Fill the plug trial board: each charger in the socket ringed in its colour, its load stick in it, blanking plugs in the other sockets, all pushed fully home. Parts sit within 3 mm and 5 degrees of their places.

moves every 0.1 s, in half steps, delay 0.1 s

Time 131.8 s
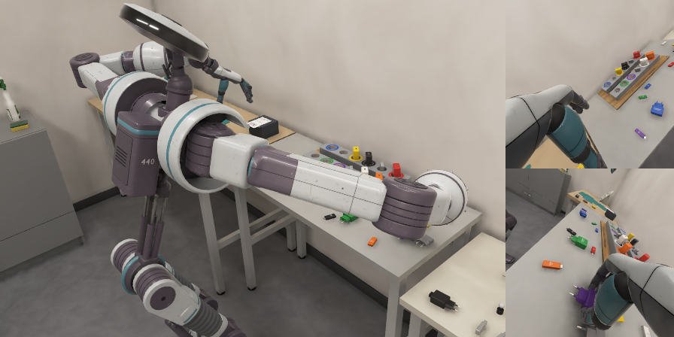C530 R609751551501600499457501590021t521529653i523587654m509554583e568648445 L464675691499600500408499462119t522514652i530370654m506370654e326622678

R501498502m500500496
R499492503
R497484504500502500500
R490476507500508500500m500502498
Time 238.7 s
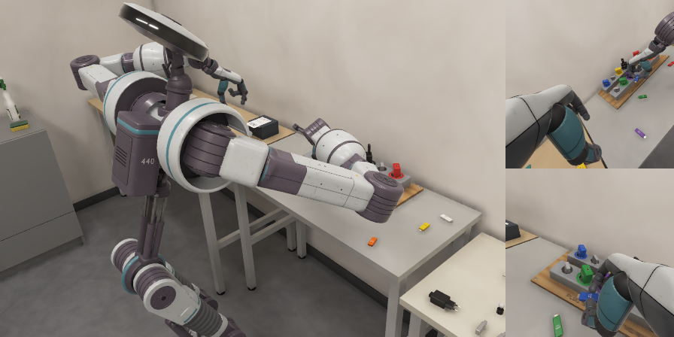C530 R549729651483597519570498571005t524540633i527573636m509556579e570680505 L464675691499600500407499462037t521482653i521403654m509445593e326624678

R526458585464474457500e502422641
R526464585468474455500e489424633
R526468585472472454500e481430624
R526472585473472453500e472436615
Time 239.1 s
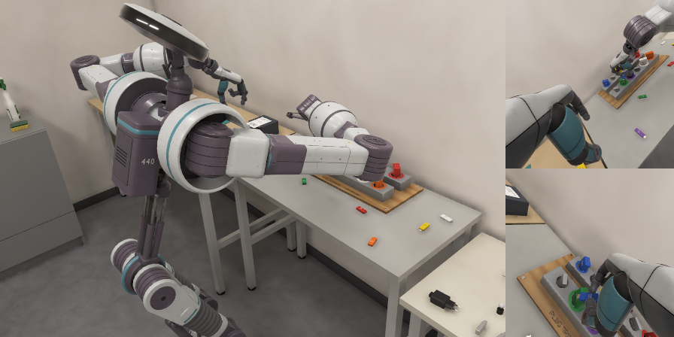C530 R556721667511599494555498584004t524540633i527573636m509556579e570665533 L464675691499600500407499462037t521482653i521403654m509445593e326624678

R525480581477472451500e468446606
R525480581481472449500e463452595
R526484579483472449500e458462586
R524492575485472450500e459472577
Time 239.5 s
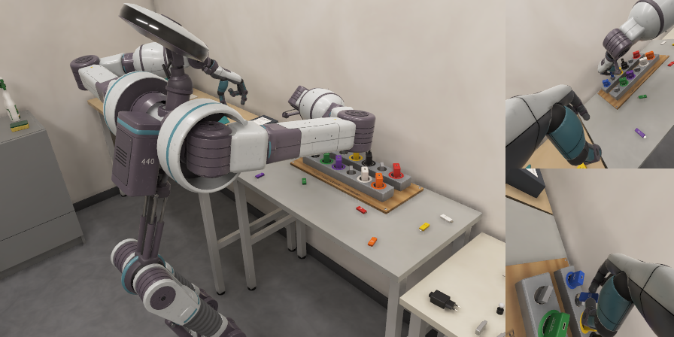C530 R564716685550585484535498594004t524540633i527573636m509556579e562651559 L464675691499600501407500462037t521482653i521403654m509445593e326624678

R521502569490474454500e461484563
R518514558493478461500e467496548
R517522545496482469500e472504535
R511530528499486478500
